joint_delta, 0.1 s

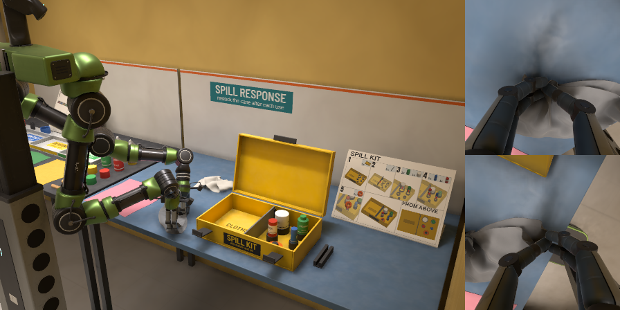R joints 31 -23 127 33 -81 124, 341 -307 862, 0 0 -100, -89 -45 0, 0, tips 0 3 142, 12 13 146, -12 16 145. L joints -44 46 32 37 -90 72, 479 -246 838, 2 2 -100, -85 -53 -3, 0, tips 0 9 144, 12 0 144, -12 -3 146. Torso joints 657. Base. Camera -720 -1280 1736, 78 51 -38, 54 -84 -1

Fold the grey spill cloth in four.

R500500500500500501501t500513492i500486494m500488496 L502483536501487516500t500482491i500512494m500516492 B500500500
